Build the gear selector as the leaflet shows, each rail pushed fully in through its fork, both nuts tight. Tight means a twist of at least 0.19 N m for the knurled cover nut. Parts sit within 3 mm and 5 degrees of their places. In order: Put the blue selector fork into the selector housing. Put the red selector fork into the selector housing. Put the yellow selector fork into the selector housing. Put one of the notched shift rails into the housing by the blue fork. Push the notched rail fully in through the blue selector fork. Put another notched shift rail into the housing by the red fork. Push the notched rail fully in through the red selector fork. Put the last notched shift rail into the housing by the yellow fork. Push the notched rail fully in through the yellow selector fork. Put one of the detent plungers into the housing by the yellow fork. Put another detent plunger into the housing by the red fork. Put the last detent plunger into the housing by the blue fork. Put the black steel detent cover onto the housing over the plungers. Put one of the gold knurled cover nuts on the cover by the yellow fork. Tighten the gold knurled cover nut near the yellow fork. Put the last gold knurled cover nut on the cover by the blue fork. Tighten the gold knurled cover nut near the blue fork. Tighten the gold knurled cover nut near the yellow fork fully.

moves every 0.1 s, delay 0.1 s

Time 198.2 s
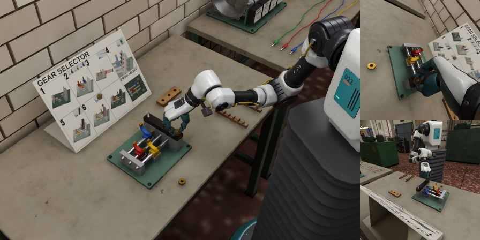C546 R495747473500600500401500488014t508527624i524556625m506556625r490543556l478542551e589728502

Rt518546477
hold
Rt515538485i496482492m499483491
Rt505513497i498493497m500494497
Rt499499500i499501500m499501500
Rt499497500i500503500m499503500
Rt500496500i500505500m499505500
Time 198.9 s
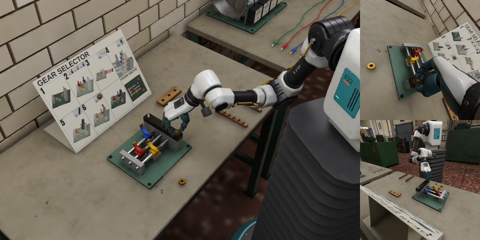C546 R495747473500600500401500488019t507524624i524558625m506558626r490543556l478542551e589728501

Rt505493500i501514500m499513500r500499504l500498504
Rt506496500i499512500m500512500l500499503
Rt505501500i499507500m500507500r500498507l501498506
Rt503504500r500500504l501500503
R502498499t502504500m500499500r500500503l500500503
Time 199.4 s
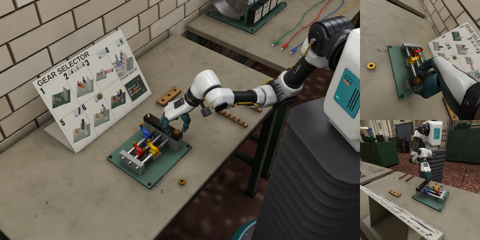C546 R495747473500600500401500489034t513521624i524570625m506571625r490541562l478540556e589728501

R504498499500499500500r500500502l500500502
R505499499500492500500r500500502
R503499500500484500500r500500502
R502499500500476500500l501500501
R501499500499472500500r500499501
